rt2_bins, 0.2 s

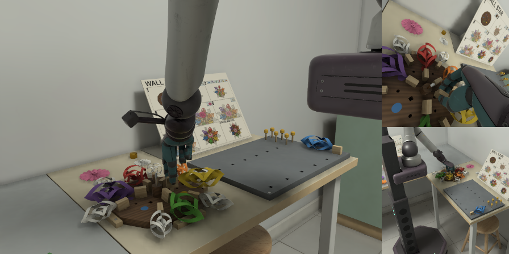R 472 172 45, 0 0 -100, 86 -51 0, 7, tips 15 36 124, 24 57 125, 7 58 125, -10 42 56, -22 42 51. Base. Camera -92 581 339, 74 -62 -24, -65 -76 -3

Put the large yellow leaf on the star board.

0 128 128 123 128 128 128 255 129 128 128 128 128 128 128 128 128 128 129 128 128 128 128 128 128 128
